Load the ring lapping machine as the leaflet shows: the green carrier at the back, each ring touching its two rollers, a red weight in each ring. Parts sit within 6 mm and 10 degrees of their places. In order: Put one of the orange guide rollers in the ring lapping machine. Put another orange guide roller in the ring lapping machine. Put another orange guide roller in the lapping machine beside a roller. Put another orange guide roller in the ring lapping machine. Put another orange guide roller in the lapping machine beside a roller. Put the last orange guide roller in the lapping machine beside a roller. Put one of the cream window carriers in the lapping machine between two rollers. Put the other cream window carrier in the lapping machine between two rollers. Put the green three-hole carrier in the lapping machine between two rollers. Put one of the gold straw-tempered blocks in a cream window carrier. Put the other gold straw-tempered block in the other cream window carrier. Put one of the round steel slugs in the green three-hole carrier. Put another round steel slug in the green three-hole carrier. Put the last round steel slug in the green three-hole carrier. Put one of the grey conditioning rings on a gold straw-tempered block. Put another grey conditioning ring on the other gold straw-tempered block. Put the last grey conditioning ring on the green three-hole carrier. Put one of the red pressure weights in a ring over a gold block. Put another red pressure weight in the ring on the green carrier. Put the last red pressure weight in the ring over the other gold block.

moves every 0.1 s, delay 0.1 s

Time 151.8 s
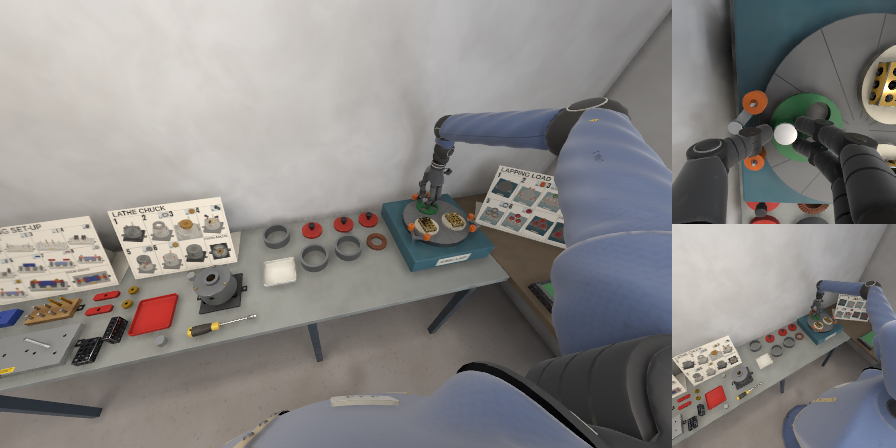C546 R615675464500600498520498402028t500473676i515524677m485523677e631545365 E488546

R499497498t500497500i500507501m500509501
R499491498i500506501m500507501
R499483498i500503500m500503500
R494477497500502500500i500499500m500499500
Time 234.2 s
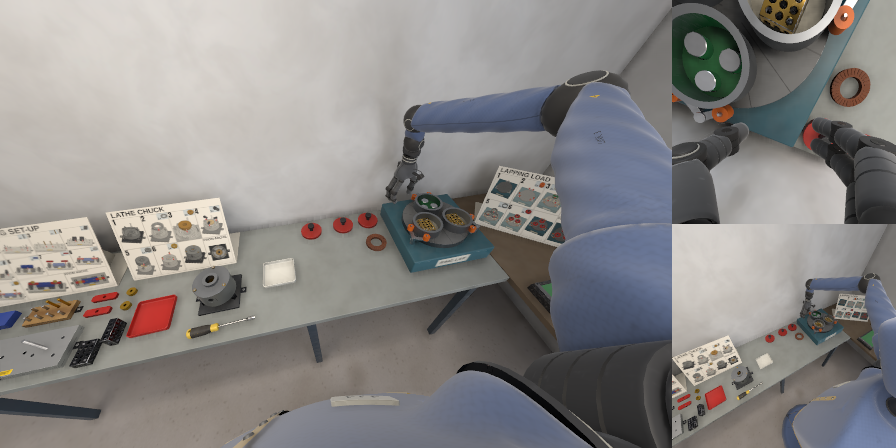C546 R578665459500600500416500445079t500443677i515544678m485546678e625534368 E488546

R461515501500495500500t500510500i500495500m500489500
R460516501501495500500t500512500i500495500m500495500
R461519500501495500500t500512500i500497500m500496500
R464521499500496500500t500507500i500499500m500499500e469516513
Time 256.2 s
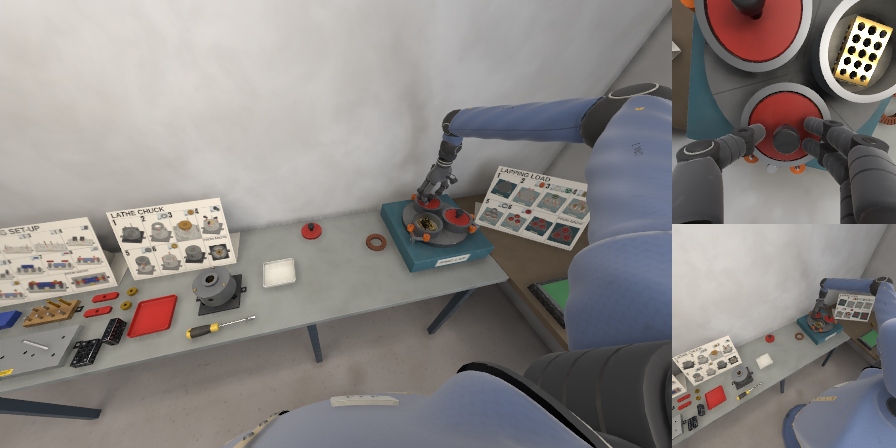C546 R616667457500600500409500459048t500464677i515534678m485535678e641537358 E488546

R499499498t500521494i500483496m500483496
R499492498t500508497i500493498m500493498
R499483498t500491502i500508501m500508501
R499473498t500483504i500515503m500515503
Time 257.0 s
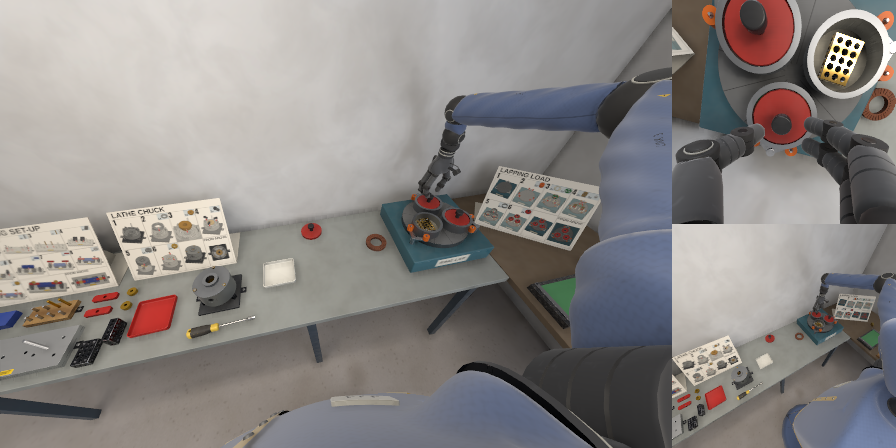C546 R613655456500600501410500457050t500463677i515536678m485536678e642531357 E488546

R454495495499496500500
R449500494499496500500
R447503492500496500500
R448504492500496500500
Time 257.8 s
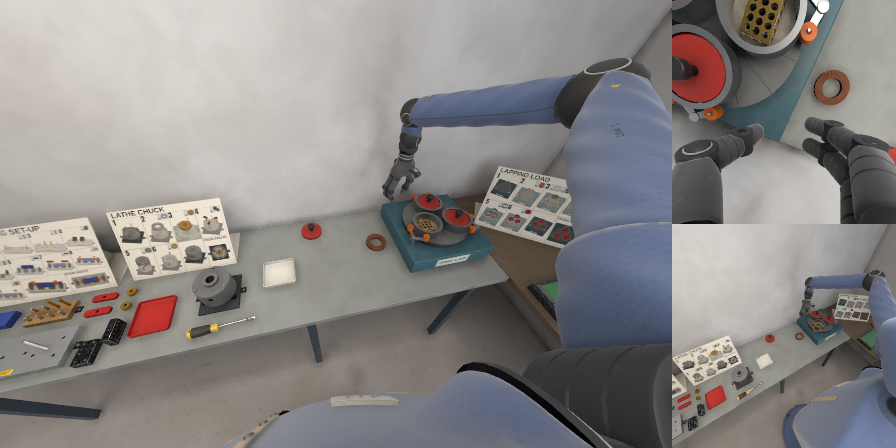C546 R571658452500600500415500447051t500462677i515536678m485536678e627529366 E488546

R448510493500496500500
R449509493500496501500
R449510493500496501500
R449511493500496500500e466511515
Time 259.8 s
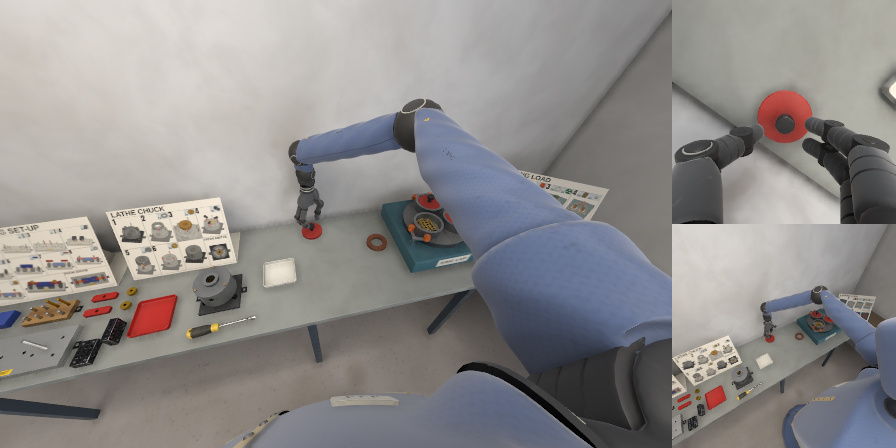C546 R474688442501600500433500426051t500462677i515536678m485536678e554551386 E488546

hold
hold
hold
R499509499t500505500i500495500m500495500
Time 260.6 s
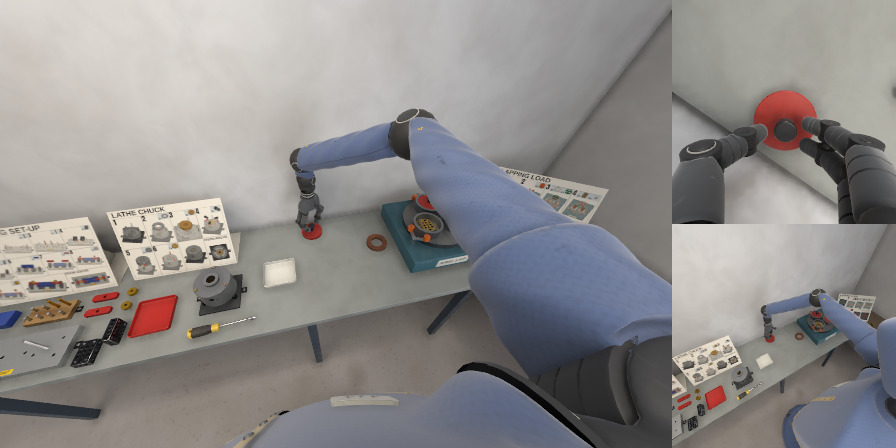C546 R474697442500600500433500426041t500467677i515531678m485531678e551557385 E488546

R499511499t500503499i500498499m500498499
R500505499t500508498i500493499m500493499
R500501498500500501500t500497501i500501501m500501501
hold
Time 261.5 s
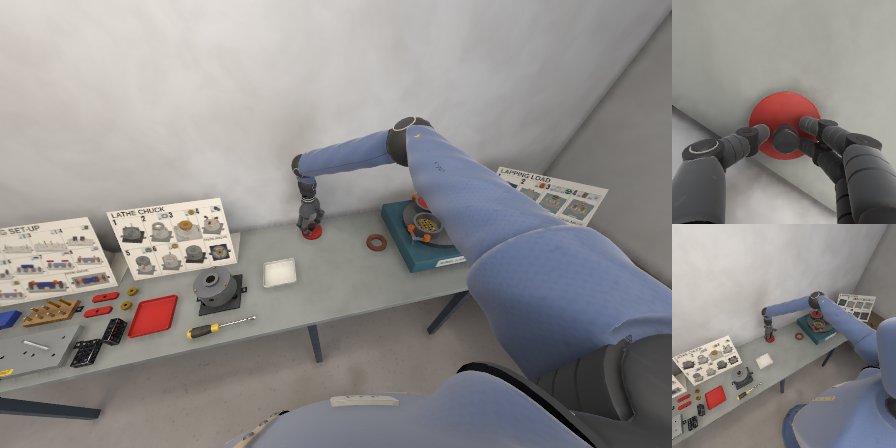C546 R474701442500600500433500426037t500470676i515529678m485529678e551561385 E488546

Ri500495500m500494500
Rt500505500i500495500m500494500
Rt500505500i500495500m500495500
Ri500495500m500494500
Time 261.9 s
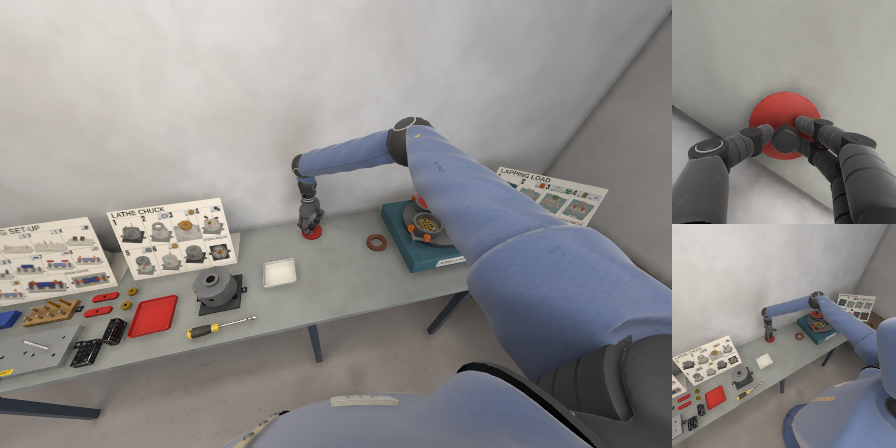C546 R474701442500600500433500426024t500476676i515523678m485522678e551561385 E488546

Rt500505500i500495500m500494500
Rt500499500i500495500m500494500
Ri500495500m500494500
Ri500494500m500499500
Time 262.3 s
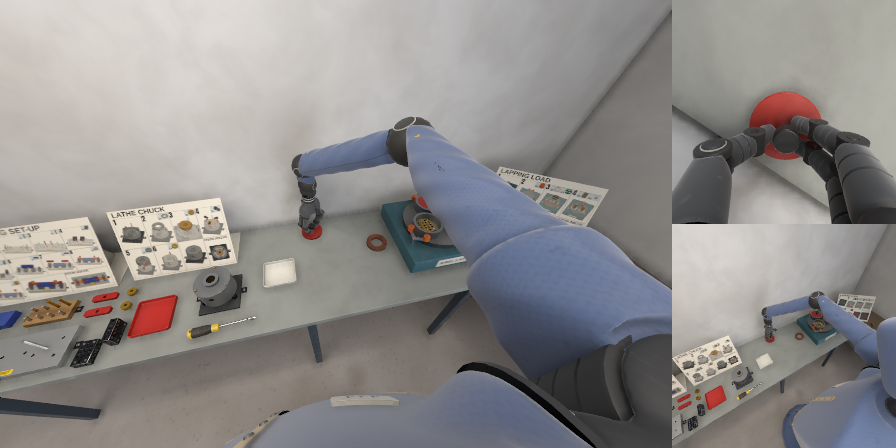C546 R474701442500600500433500426016t500478677i515517678m485516679e551561385 E488546

Rt500504499i500497499m500497499
Rt500514496i500493497m500492497
Rt500521492i500488494m500486494
Rt500521491i500485494m500484493
Rt500520491i500484493m500483493
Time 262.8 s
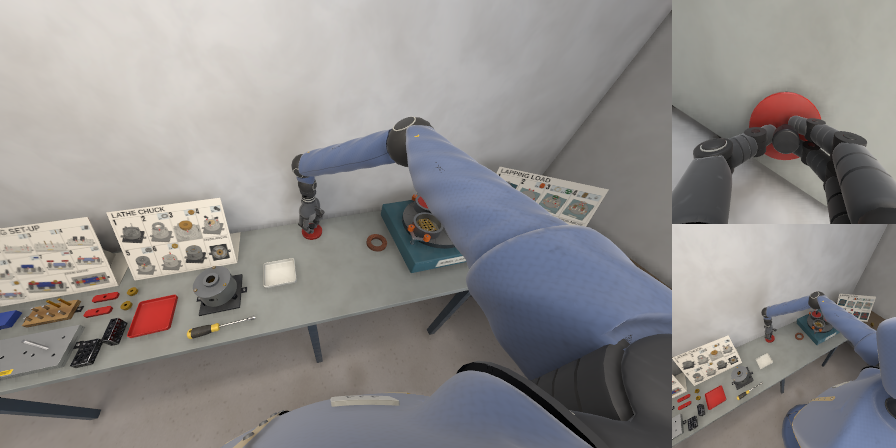C546 R474702442500600500433500426011t500481676i515514678m485513678e551561385 E488546

Ri500485494
hold
Rm500485494
hold
R499493498
R500485498
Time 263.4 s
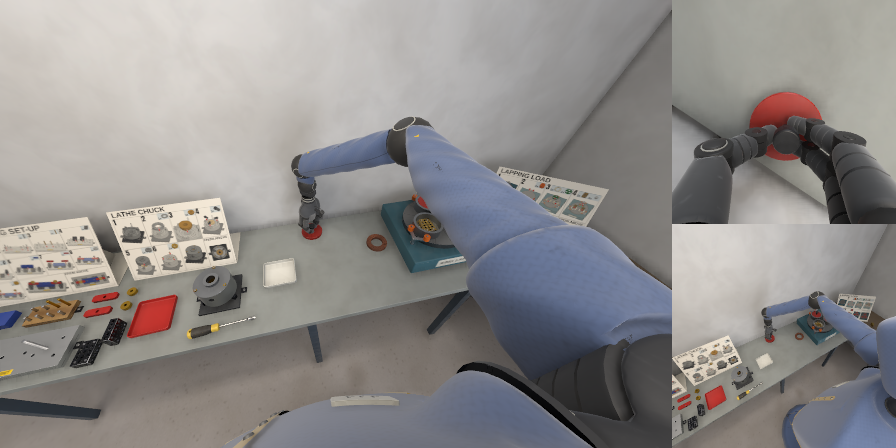C546 R474702442500600500433500426009t500481676i515513677m485512678e551561385 E488546

R507475499500501500500e509486501
R518467497500503500500e520479502
R530461494500504500500e534475501
R540462493500504500500
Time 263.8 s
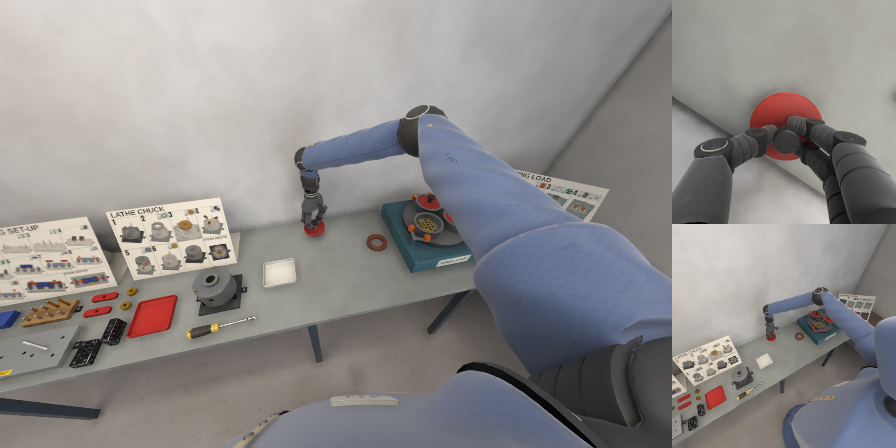C546 R480692441500600500431500428009t500481676i515513677m485512678e557555385 E488546

R545467493500504500500
R546471493499504500500
R546473492499504500500
R548474492499504500500
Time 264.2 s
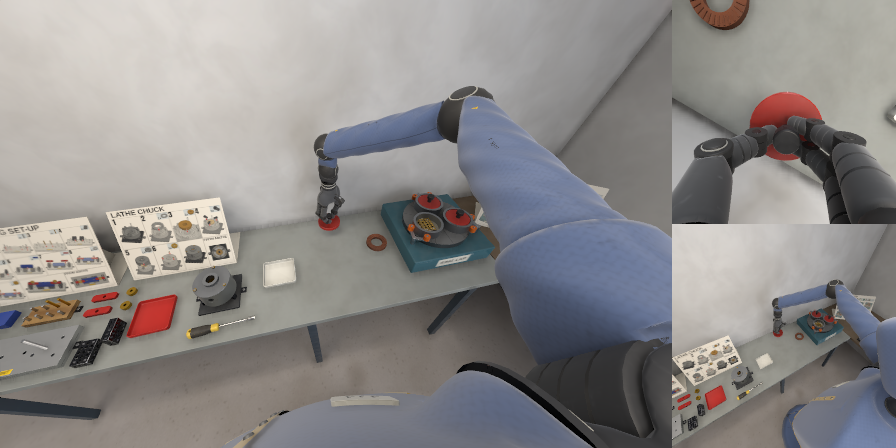C546 R499680438500600501426500432009t500481676i515513677m485512678e578545384 E488546

R549475492500504500500e544486489
R549476492500505500500e542487488
R549477492499505500500e540487487
R549477493499504500500e538488486
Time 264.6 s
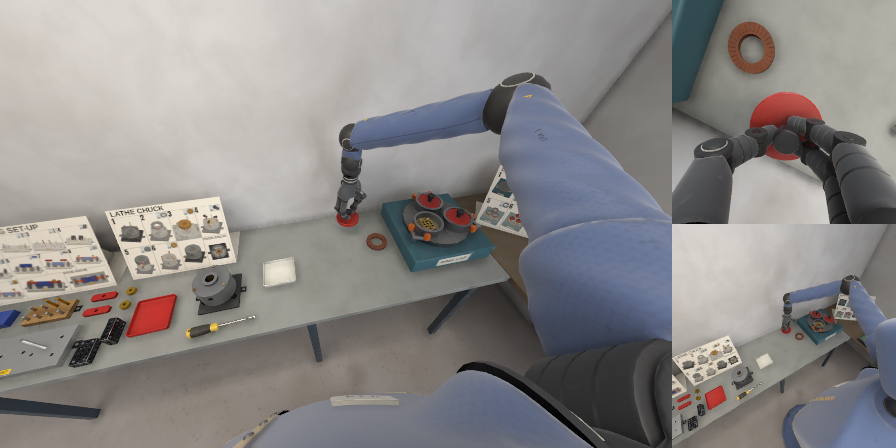C546 R521670435499600501422500438009t500481676i515513677m485512678e600538379 E488546

R550481491499504499500e539493484
R550479492500504500500e539492482
R550480492500504500500e539492480
R550481491500505500500e538495479
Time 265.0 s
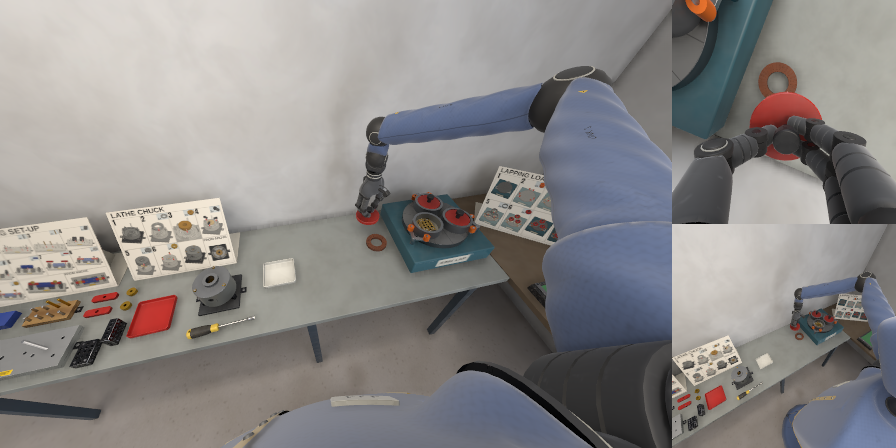C546 R543664431499600501418500443009t500481676i515513677m485512678e619533371 E488546

R550482491500505500500e535496479
R551483492499504499500e534495478
R550485492499504500500e533498477
R550485492500504500500e535499474
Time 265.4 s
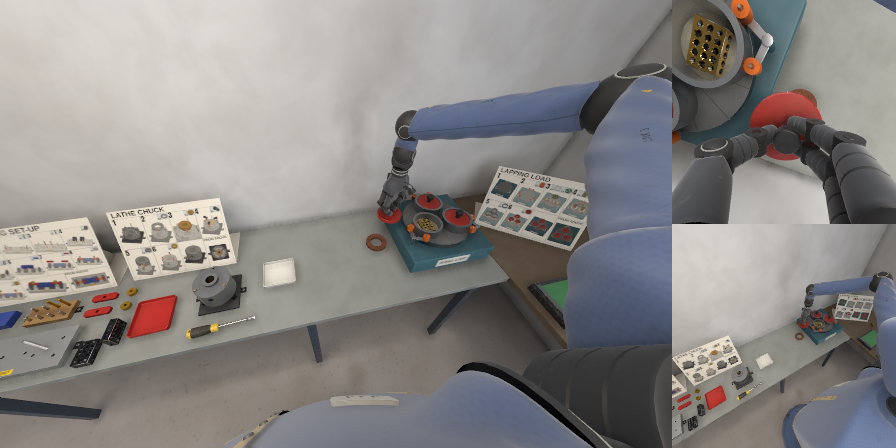C546 R565658428500600500414500448009t500481676i515513677m485512678e636530360 E488546

R552487491500504499500e533502474
R552489491500505499500e531502474
R550494491500504500500e527504476
R548498492500504500500e524504477
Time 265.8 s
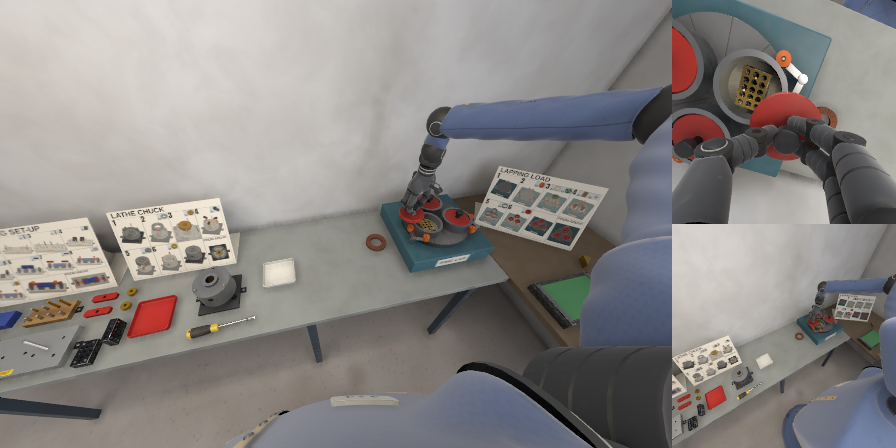C546 R588656425499600500411500454009t500481676i515513677m485512678e652531348 E488546

R541502493500504499500e518505482
R529505494500503499500e511507489
R516505496e506508495
Re501505500
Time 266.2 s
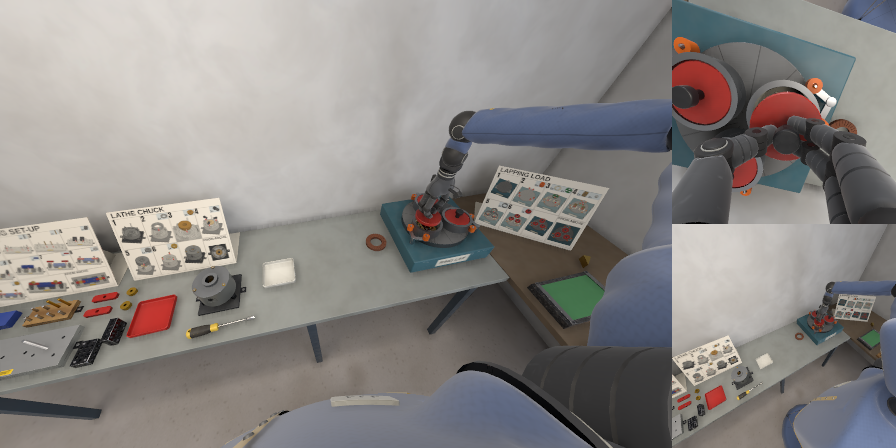C546 R604659422500600500409500459009t500481676i515513677m485512678e660532339 E488546

R499496499
hold
hold
hold
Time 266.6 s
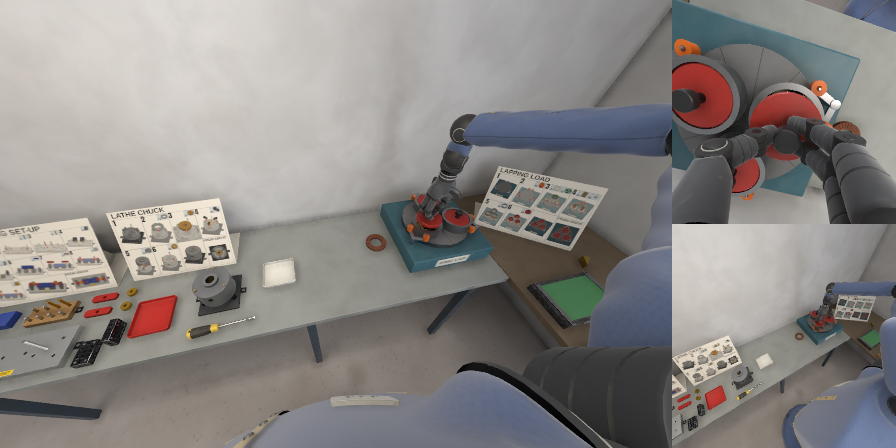C546 R605660422500600500409500458009t500481676i515513677m485512678e661534338 E488546

hold
R499494498
hold
R498494499
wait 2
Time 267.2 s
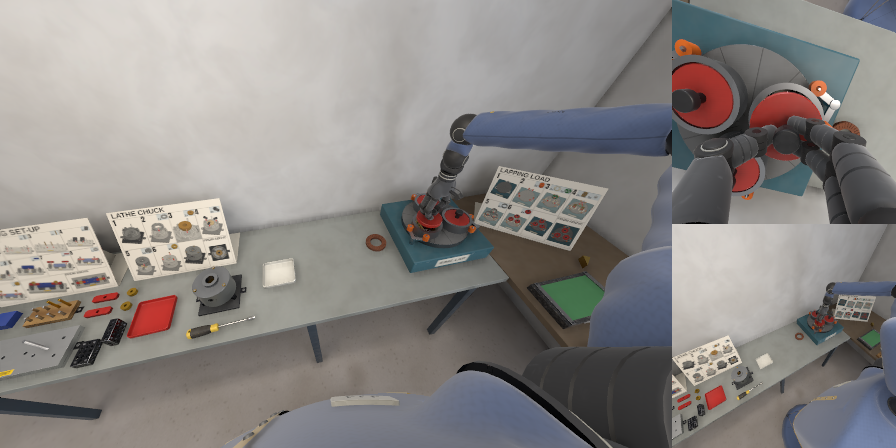C546 R605660422500600500409500458009t500481676i515513677m485512678e661534338 E488546

R499501498
R499507497
R499508497
R499505498e496502504
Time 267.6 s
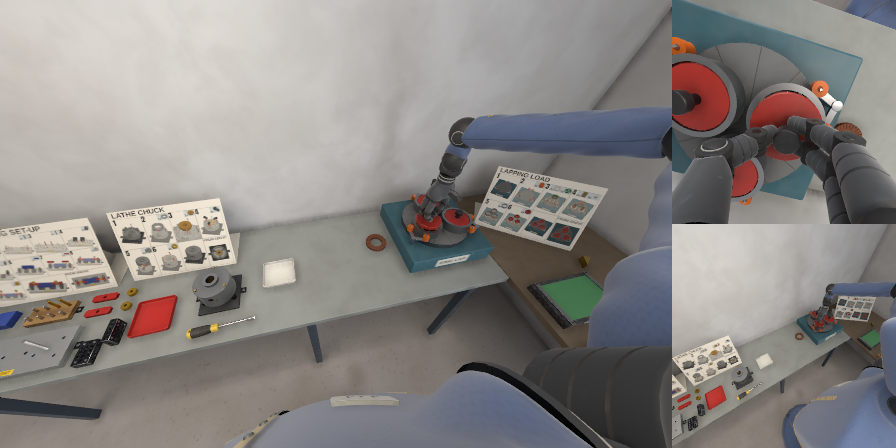C546 R605663422500600500409500459009t500481676i515513677m485512678e661535339 E488546

R499503499
R498502499
R499503498
R500503498
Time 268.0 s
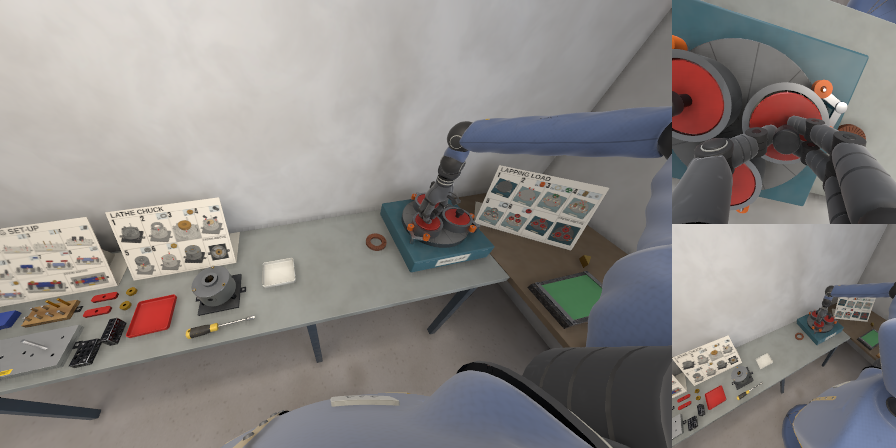C546 R604666422500600500409500458009t500481676i515513677m485512678e660535340 E488546

R500500498
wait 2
R499500498t500510496i500493497m500492497
R499499498t500501500i500499500m500499500
Rt500498500i500502500m500502500
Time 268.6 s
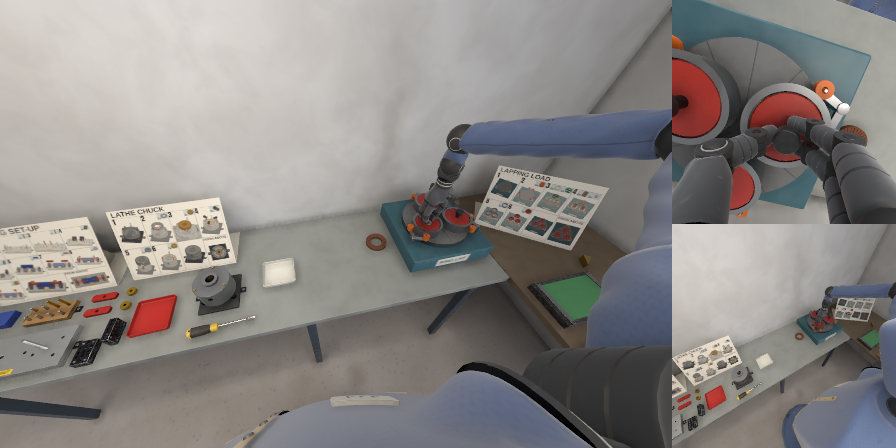C546 R605667422500600500409500458009t500481676i515513677m485512677e660536341 E488546

Rt500497500i500503500m500503500
Rt500496500i500504500m500504500
Rt500491500i500511500m500513500
Rt500486501i500516501m500518501
Rt500486501i500517501m500519501
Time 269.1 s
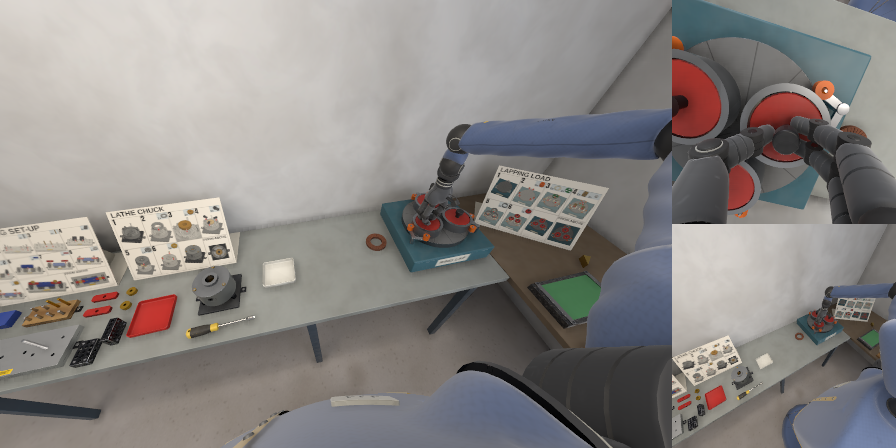C546 R605667422500600500409500458022t500475676i515520677m485519677e660535341 E488546

Rt500489501i500513501m500515501
Rt500495501i500509501
Rt500503500i500500501m500500501
Ri500497500m500496500
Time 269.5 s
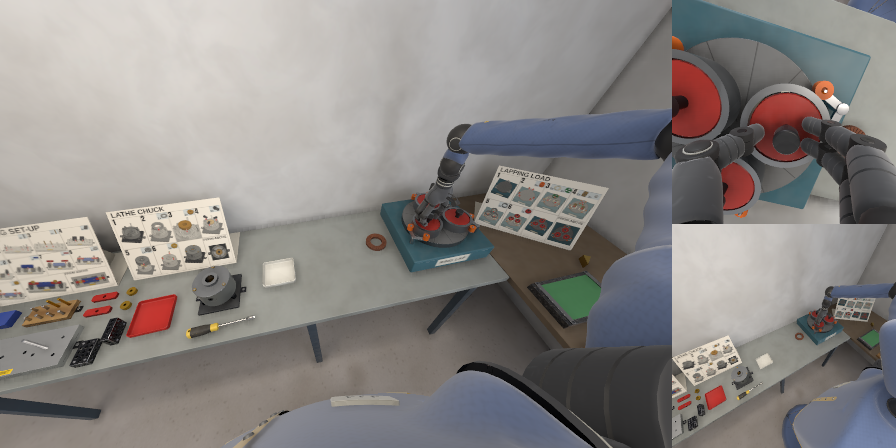C546 R605667422500600500409500458048t500463677i515533678m485534678e660536341 E488546

R499498499t500496500i500507500m500505500
R500493499t500487500i500517500m500515500
R500486500i500516500m500516500
R499478499i500508500m500509500
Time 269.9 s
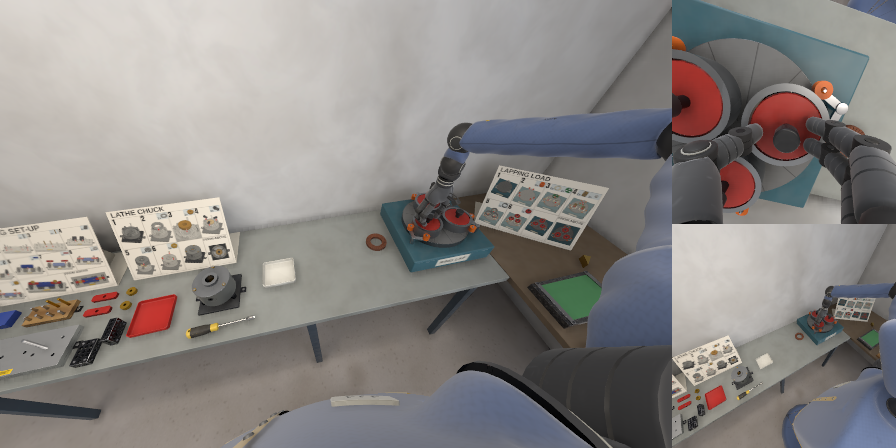C546 R605665422500600500409500459061t500458677i515542678m485541678e661535340 E488546

R499471498500501500500m500502500
R501463498m500499500e503487495
R504456499500502500500e503484494
R509453499e505484491
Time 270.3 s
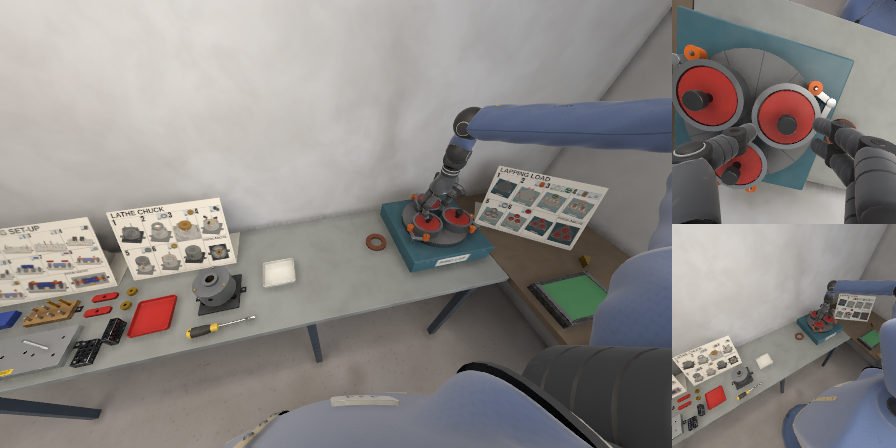C546 R605652422500600501409500460071t500453677i515546678m485546678e662532337 E488546

R514453498499502500500
R517453498499503500500
R520455498
R522458498499502499500
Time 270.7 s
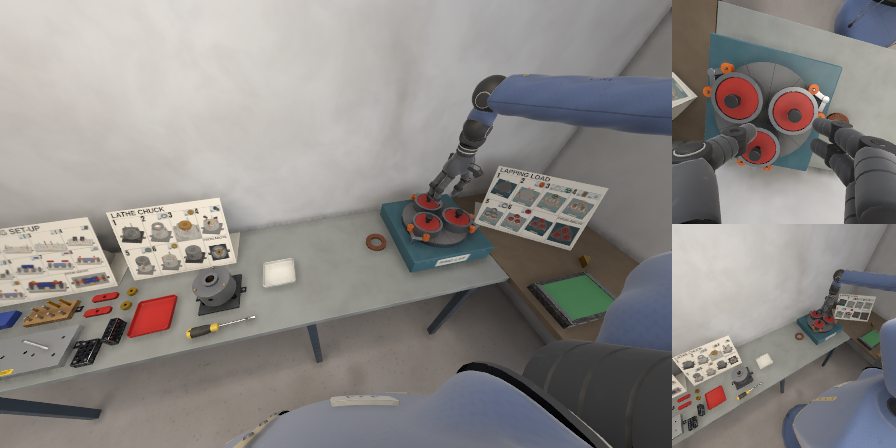C546 R612632422499600501407499463071t500453677i515546678m485546678e666525331 E488546

R522463498499502499500e503486492
R519473498499502499500e501487495
R516484498e500490497
R509493499e500495498
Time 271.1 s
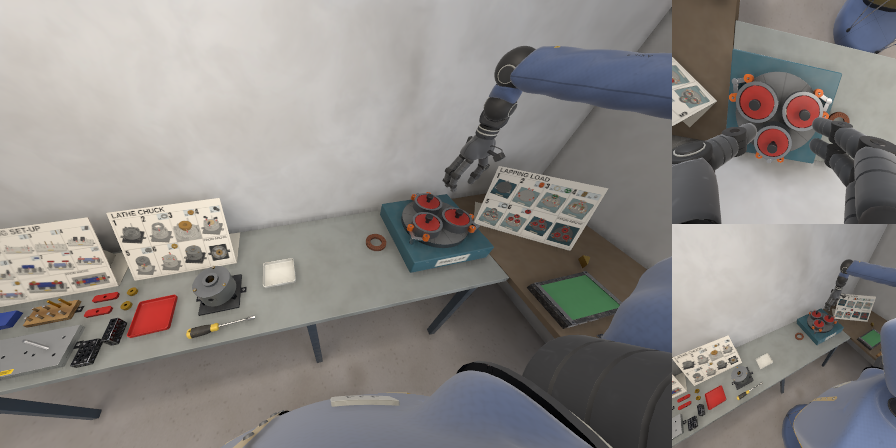C546 R621619422499600500406499465071t500453677i515546678m485546678e669521326 E488546

Re499499501
hold
hold
hold
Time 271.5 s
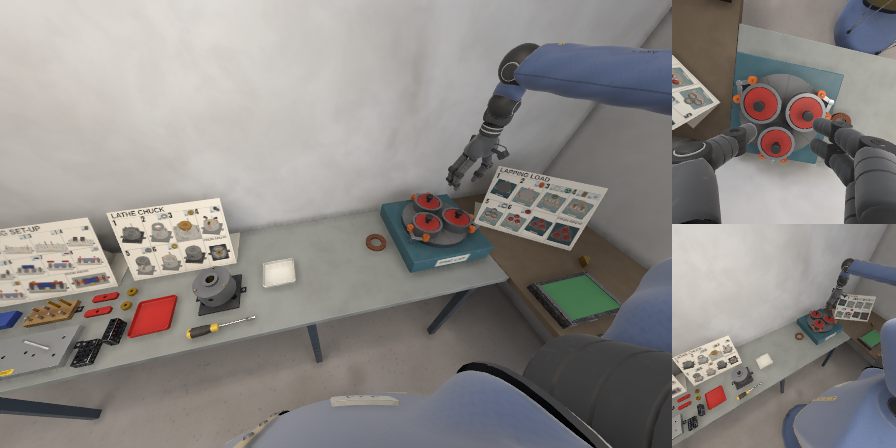C546 R623618422500600500406499466071t500453677i515546678m485546678e669519325 E488546

hold
R499498498
hold
hold
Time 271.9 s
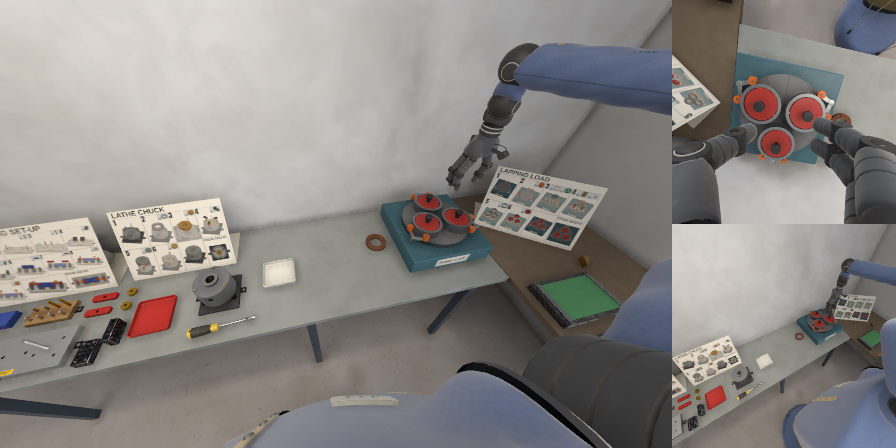C546 R623618422500600500406500466071t500453677i515546678m485546678e669519326 E488546

hold
hold
hold
hold
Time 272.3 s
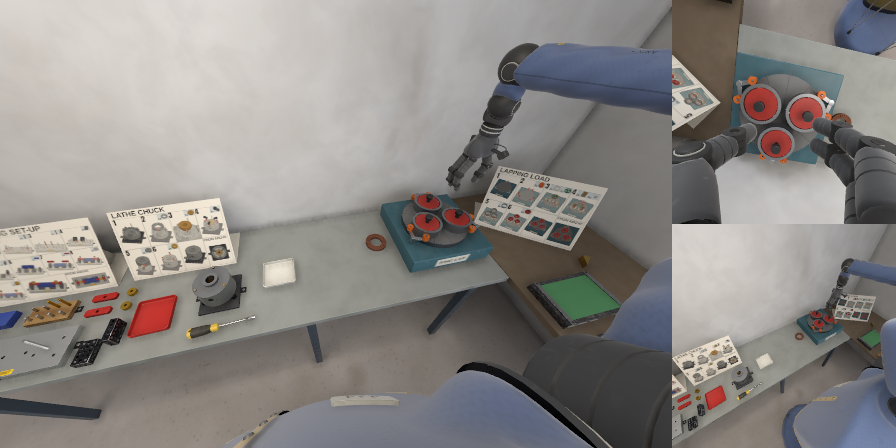C546 R623618422500600500406500466071t500453677i515546678m485546678e669519326 E488546

done
